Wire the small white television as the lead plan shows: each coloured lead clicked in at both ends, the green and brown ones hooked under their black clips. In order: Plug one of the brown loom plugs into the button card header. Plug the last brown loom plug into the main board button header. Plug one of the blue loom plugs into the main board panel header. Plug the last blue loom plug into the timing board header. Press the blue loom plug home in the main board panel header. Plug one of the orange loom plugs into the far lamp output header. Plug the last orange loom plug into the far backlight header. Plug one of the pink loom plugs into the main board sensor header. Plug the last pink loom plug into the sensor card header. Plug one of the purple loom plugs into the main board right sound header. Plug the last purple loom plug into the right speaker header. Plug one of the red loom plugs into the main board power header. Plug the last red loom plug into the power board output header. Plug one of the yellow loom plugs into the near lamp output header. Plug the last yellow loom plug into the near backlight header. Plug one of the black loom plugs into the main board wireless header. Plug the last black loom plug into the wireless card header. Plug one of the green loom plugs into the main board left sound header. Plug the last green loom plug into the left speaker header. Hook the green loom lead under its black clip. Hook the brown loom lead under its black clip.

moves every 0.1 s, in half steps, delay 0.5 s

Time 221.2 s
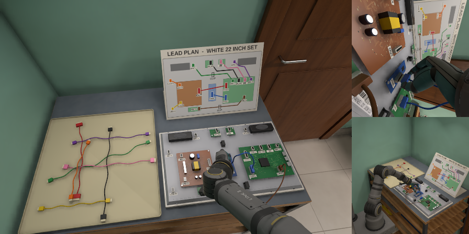C554 R546674320561579508487499599011t513523604i513556605m506537553e554589235

R500508500501502502500
R500510500503502501500
Rt509524491
hold
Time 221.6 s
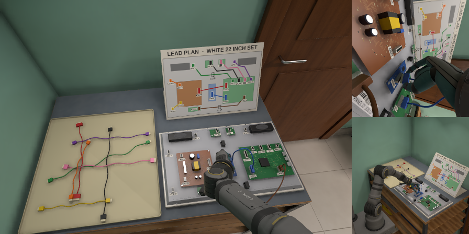C554 R546674320560579509487499599010t508524604i518556606m506537553e555589235

R503508501t510525491
hold
Rt510526490
hold
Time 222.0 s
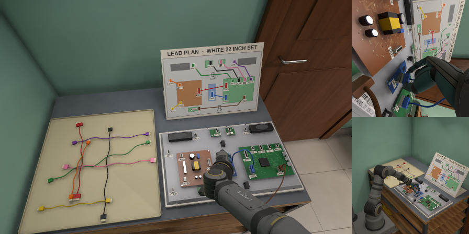C554 R546674320560579509489497599010t509523604i518555605m506537553e554589235

hold
hold
R501510502501502502500
R501512502503502501500t508526490
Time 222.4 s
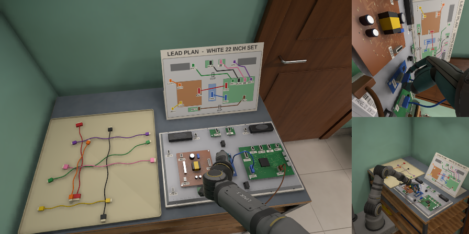C554 R546674320560579509489497599011t512523604i518555605m506537553e554589235

R501514502503502501500
hold
hold
R501514502500500500500
hold
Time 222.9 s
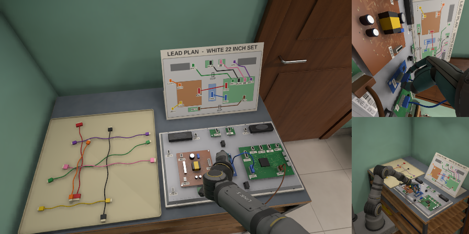C554 R546674320560579509489497599011t514522604i517555605m506537553e554589235

R501512502
Rt509526490
hold
hold
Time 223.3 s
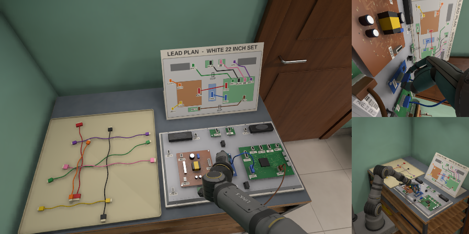C554 R546675320560579510490495599011t514522604i517555605m506537553e554590235

hold
R502506503493498500500t509525491i499477491
R500500504490494499500t509522492i499480492
R501494506490494499500t507520494i499482494
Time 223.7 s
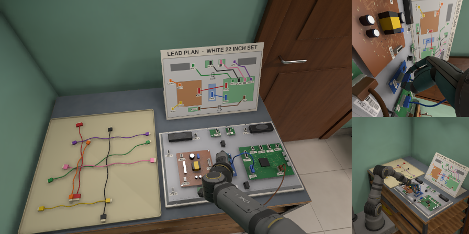C554 R546675320560579510490494599011t514522604i517555605m506537553e553590235

R502488503t504518495i501485495
Rt501517496i501486496
Rt497515496i502487496
Rt496514496
Rt495514496
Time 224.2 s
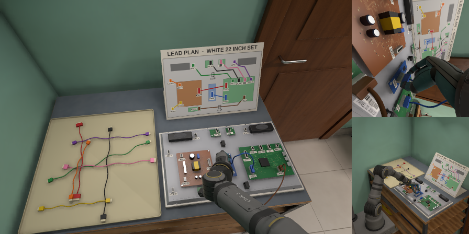C554 R546675320560579509489498599012t518522604i514555605m506537553e554589235

Rt496513496
hold
hold
Rt498513496
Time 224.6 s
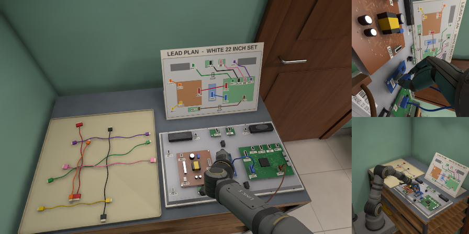C554 R546673320560580508487499599011t521523605i512556605m506537553e555589235

hold
Rt498513496
hold
hold
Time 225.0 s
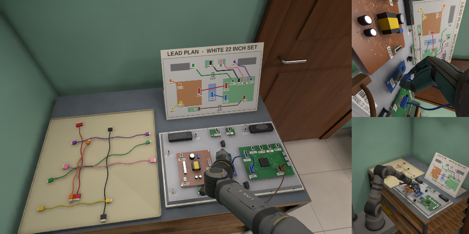C554 R546673320560580508487499599012t518523605i512557605m506537553e555589235

R503500501497494502500
R503500501495490503500
R504500500493484504500t498513496
R503500501493484504500
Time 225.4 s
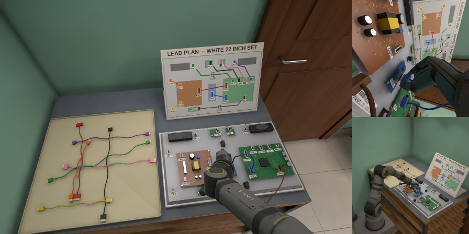C554 R546673320560579508487499599012t516522604i512556605m506537553e555589235

R503500501495488503500
R503500501
hold
hold
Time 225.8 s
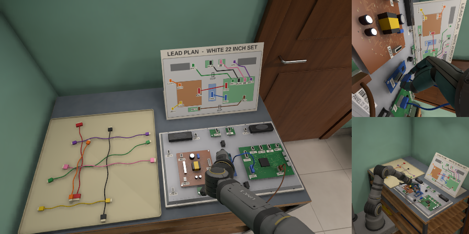C554 R546673320559580509485500599012t516522604i512556605m506537553e555589234

hold
hold
hold
R501500502504504502500
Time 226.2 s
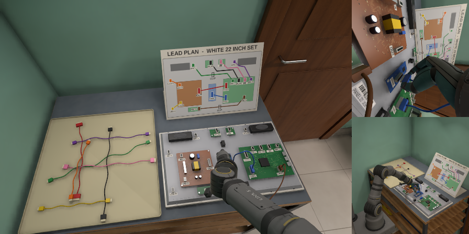C554 R546674320557581510478503597012t513522604i512556605m506537553e557588233

R501500502508510505500
R500502500510514505500
R500502500510514505500
R500502500508510505500
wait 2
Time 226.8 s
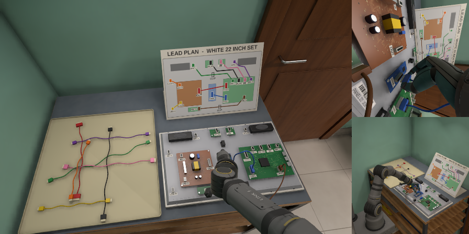C554 R546674320557582511480501598012t513522604i512556605m506537553e557588233

hold
hold
hold
hold
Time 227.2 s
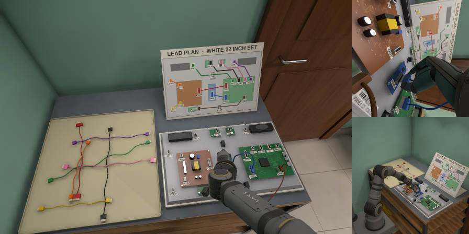C554 R546674320555583511486496599012t513522604i512556605m506537553e556588234

Rt499513497
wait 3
R501500502499502503500
R501502502499506503500
R501504502
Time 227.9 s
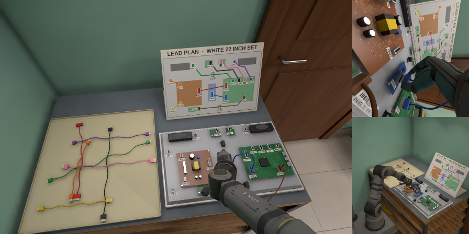C554 R546674320555583511486496599012t513522604i512556605m506537553e556588234

R503506501
R502506499
R502506499503500501500
R500506500503502501500t502514496
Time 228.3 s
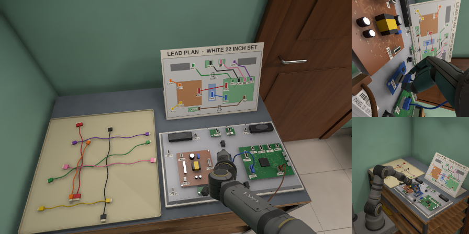C554 R546674320554583511487496599012t511522604i512556605m506537553e556588234

R502506499503502501500
R503506501
hold
hold
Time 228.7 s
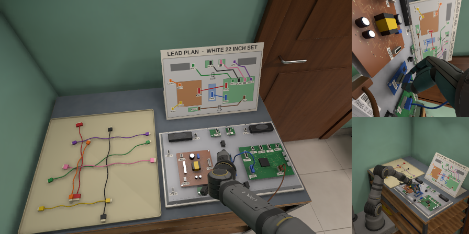C554 R546675320554583510489496599012t511522604i512556605m506537553e556588234

hold
R501504502501500502500t504520494i503481494
R502506499503502501500t505525491i505476491
R502508499t505526491
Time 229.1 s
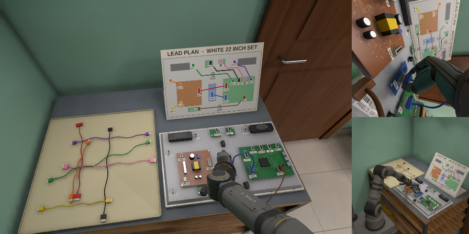C554 R546675320554583510490494599012t511522604i512556605m506537553e555589234

R502510499504504500500
R502510499503502501500i504476490
hold
hold
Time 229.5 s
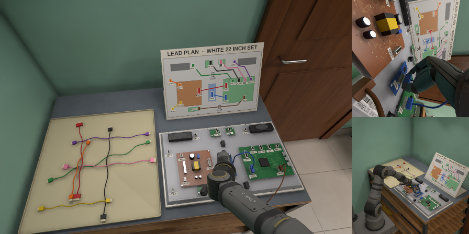C554 R546676320554584511490494599012t511522604i512556605m506537553e555589234

Rt506525491i495475489
Rt502510495i496493497m500501500
R501498502t503508496i497493497
Rt503492505i496511505m500499510
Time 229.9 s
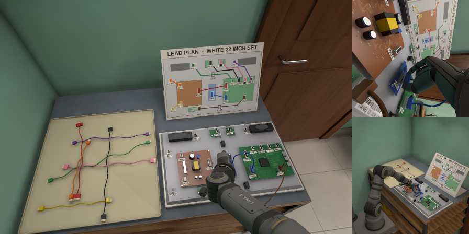C554 R546676320554583512492491599010t510523604i522555606m506537553e554589234

Ri498508505
Rt505495504
Rt503501502i500500502
Ri500496500
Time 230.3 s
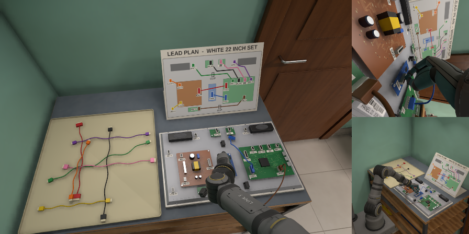C554 R546677320554583512491492599000t508539599i515540600m506538553e554589234

Rt501503501i501495500
Rt501507498i501492497m500500499
Rt502517493i503483493m500500497
Rt503526487i505475486
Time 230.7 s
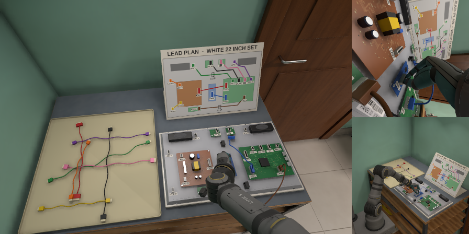C554 R546677320554583512491492599000t512533604i513548605m506536562e554589235

Rt503522489i504478489m500500497
Rm500500497
Rt505521490
Rt506522489i504477487m500500497
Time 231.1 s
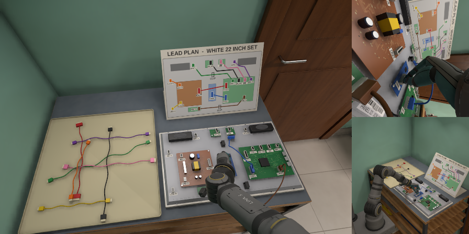C554 R546677320554583512491492599000t512535605i514544605m506536562e554589234

Rt507522489i504477487
Rt508517491i503485490m500500498
Rt507515492i502488492m500500498
Rm500500498
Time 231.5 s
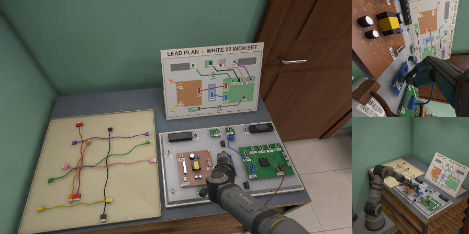C554 R546677320554583512491492599000t509539603i515542605m506537558e554589235

Rt506511495i501493496m500500498
Rt505503501i500501500m500500498
Rt504495504i499508503m500500498
Rt504495504i499508502m500500498
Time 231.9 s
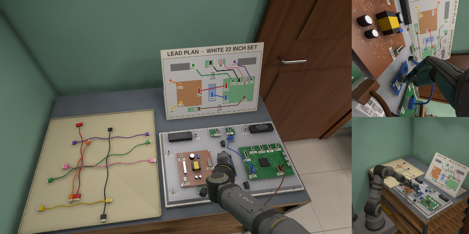C554 R546677320554583512491492599000t508545600i516531600m506537556e554589235

Ri500507502m500499500
Rm500498501
Rt504500501i500504502m500498502
Ri501504502
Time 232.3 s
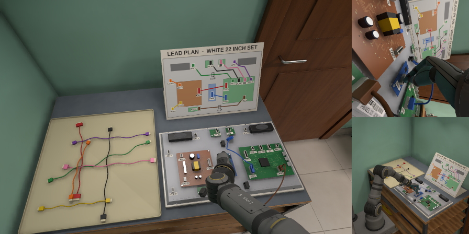C554 R546677320554583512491492599000t508543602i516533601m505538555e554589235

hold
hold
Rt503499501
Ri501504502
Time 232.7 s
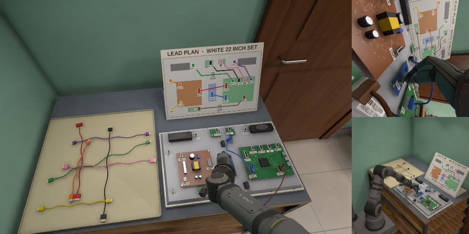C554 R546677320554583512491492599000t507540604i516535601m505538555e554589235

Rt502499501
hold
hold
Ri501504502
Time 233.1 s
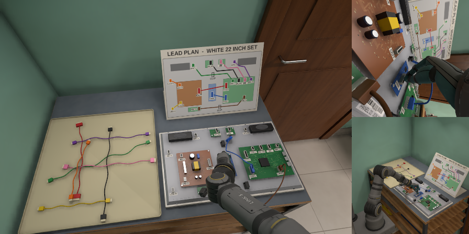C554 R546677320554583512491492599000t508541604i517536601m505538556e554589234

Rm500499501
Rt501499501
Rt502505498i501499500
Rt504515493i502490496
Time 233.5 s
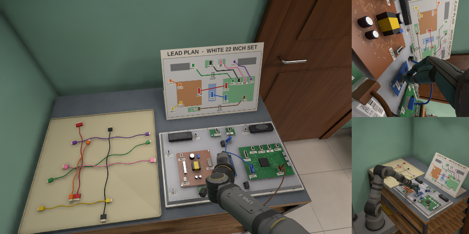C554 R546677320554583512491492599000t508541604i517536601m505538556e554589235

Rt506521488i503485492m500499499
Rm500500498
Ri504488492
Rt507513493i503491495
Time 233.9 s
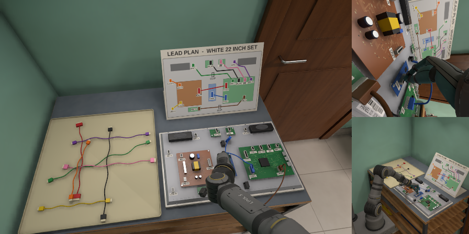C554 R546677320554583512491492599000t508540604i518536601m505538556e554589235

Rt505498500i500504502m500499501
Rt504478505i498524506m500498505
Rt503472504i497530505m500498507
Rt504474504i497527505
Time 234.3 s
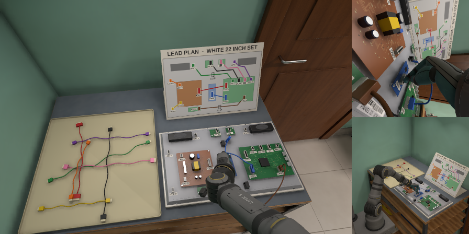C554 R546677320554583512491492599000t507547600i516531599m505539555e554589235

Rt505481501i498520502m500500504
Rt503491500i498513501
hold
Ri499502500
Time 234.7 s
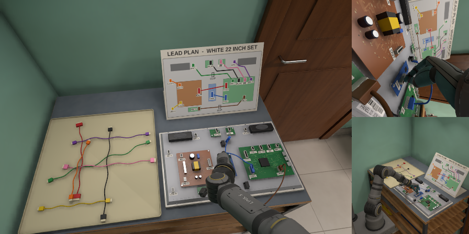C554 R546677320554583512491492599000t507540601i516537601m505537557e554589235

hold
Ri500499500
hold
hold
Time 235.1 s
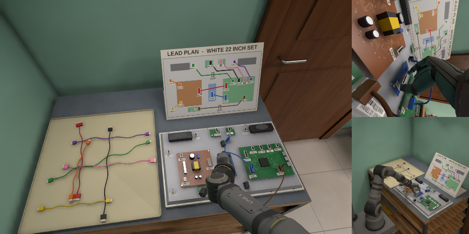C554 R546677320554583512491492599022t513516604i513564605m505537563e554589235

R497490499t500505500i500496500
R492478498i500495500
R485466498
R479456496t500501500
R475448497t500509498i501491498m500500498
R472440496t500501500i500498500m500500499
R470436497t500509498i501490498m500500499
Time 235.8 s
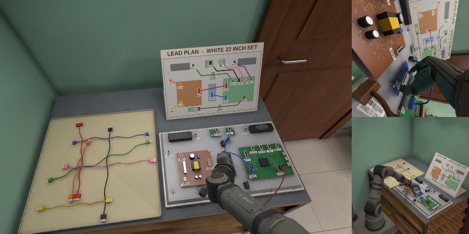C554 R546677320554583512491492599022t513516604i513563605m505537563e554589234

R471436499t500498501i500503501m500500501
R480454498
Ri499505501
hold
